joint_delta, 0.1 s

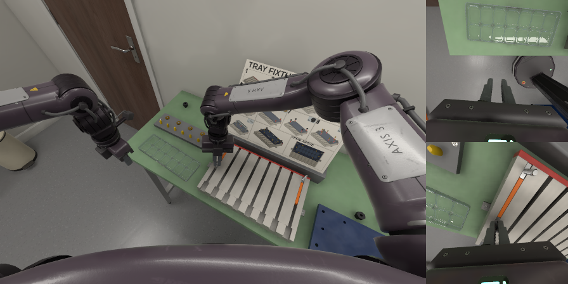R joints 95 2 -126 72 -61 29 -18, 467 -15 65, -25 0 -97, 0 -100 0, 6. L joints 104 62 -117 109 -74 1 -79, 436 306 137, 0 0 -100, -57 -82 0, 18. Torso joints 819. Base. Head 0 54. Camera 129 3 671, 58 0 -81, 0 -100 0

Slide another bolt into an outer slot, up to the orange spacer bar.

R499499498497500500499512 L500500500500500500500500 B500500500
